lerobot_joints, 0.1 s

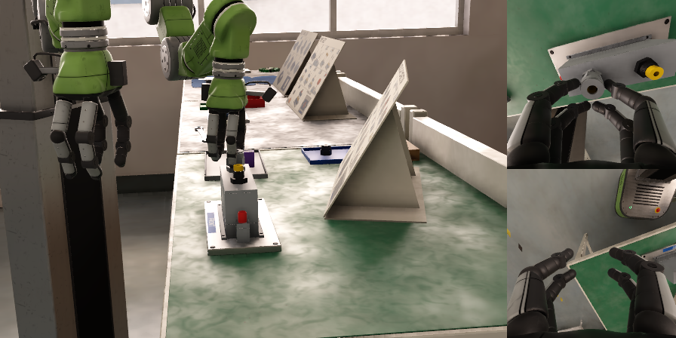R joints 49 -36 95 53 122 145 -24, 316 -471 207, 0 1 -100, -11 99 1, 52, tips 18 -34 147, 18 34 146, -18 34 147, -18 -33 146. L joints -46 -14 47 80 70 -155 -144, 328 -76 127, -7 -1 -100, 21 -98 0, 34, tips 19 25 148, 18 -25 147, -18 -8 142, -18 9 142. Torso joints 789. Base. Camera 843 -1201 412, -37 90 -24, 93 37 -3
{"right_j1.pos": 49.2, "right_j2.pos": -36.2, "right_j3.pos": 94.8, "right_j4.pos": 52.6, "right_j5.pos": 122.2, "right_j6.pos": 145.2, "right_j7.pos": -23.7, "right_grip.pos": 41, "right_thumb_x.pos": 18.4, "right_thumb_y.pos": -33.7, "right_thumb_z.pos": 146.8, "right_index_x.pos": 18.4, "right_index_y.pos": 34.2, "right_index_z.pos": 146.4, "right_middle_x.pos": -18.4, "right_middle_y.pos": 34.1, "right_middle_z.pos": 147.0, "right_ring_x.pos": -18.4, "right_ring_y.pos": -33.4, "right_ring_z.pos": 146.2, "left_j1.pos": -45.7, "left_j2.pos": -13.6, "left_j3.pos": 46.9, "left_j4.pos": 80.0, "left_j5.pos": 69.8, "left_j6.pos": -155.1, "left_j7.pos": -144.5, "left_grip.pos": 27, "left_thumb_x.pos": 18.5, "left_thumb_y.pos": 25.1, "left_thumb_z.pos": 147.6, "left_index_x.pos": 18.4, "left_index_y.pos": -25.1, "left_index_z.pos": 147.2, "left_middle_x.pos": -18.4, "left_middle_y.pos": -8.4, "left_middle_z.pos": 142.3, "left_ring_x.pos": -18.4, "left_ring_y.pos": 9.0, "left_ring_z.pos": 142.3, "t1.pos": 788.5, "forward.pos": 0.0, "left.pos": 0.0, "turn_left.pos": 0.0}

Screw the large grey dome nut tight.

{"right_j1.pos": 49.3, "right_j2.pos": -36.1, "right_j3.pos": 94.8, "right_j4.pos": 52.5, "right_j5.pos": 122.2, "right_j6.pos": 145.2, "right_j7.pos": -23.7, "right_grip.pos": 41, "right_thumb_x.pos": 18.4, "right_thumb_y.pos": -33.7, "right_thumb_z.pos": 146.8, "right_index_x.pos": 18.4, "right_index_y.pos": 33.7, "right_index_z.pos": 147.1, "right_middle_x.pos": -18.4, "right_middle_y.pos": 34.0, "right_middle_z.pos": 147.0, "right_ring_x.pos": -18.4, "right_ring_y.pos": -33.8, "right_ring_z.pos": 146.3, "left_j1.pos": -45.6, "left_j2.pos": -13.6, "left_j3.pos": 47.3, "left_j4.pos": 79.4, "left_j5.pos": 68.9, "left_j6.pos": -154.0, "left_j7.pos": -141.5, "left_grip.pos": 37, "left_thumb_x.pos": 18.5, "left_thumb_y.pos": 31.3, "left_thumb_z.pos": 146.5, "left_index_x.pos": 18.4, "left_index_y.pos": -30.3, "left_index_z.pos": 147.1, "left_middle_x.pos": -18.4, "left_middle_y.pos": -25.8, "left_middle_z.pos": 145.4, "left_ring_x.pos": -18.4, "left_ring_y.pos": 25.4, "left_ring_z.pos": 145.4, "t1.pos": 788.6, "forward.pos": 0.1, "left.pos": 0.0, "turn_left.pos": 0.0}
